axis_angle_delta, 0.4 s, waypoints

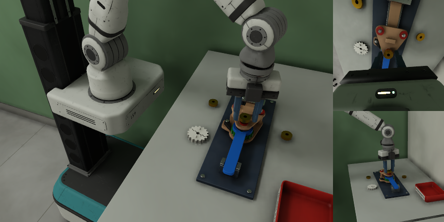R 536 -71 86, 0 0 -100, 94 34 0, 34. Base. Camera 629 -633 562, -37 66 -65, 88 48 -1

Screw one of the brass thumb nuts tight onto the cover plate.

position: 0.0 0.0 0.0; rotation: 0.00 0.00 1.00 27.8; gripper: 0.0
base: 0.0 0.0 0.0
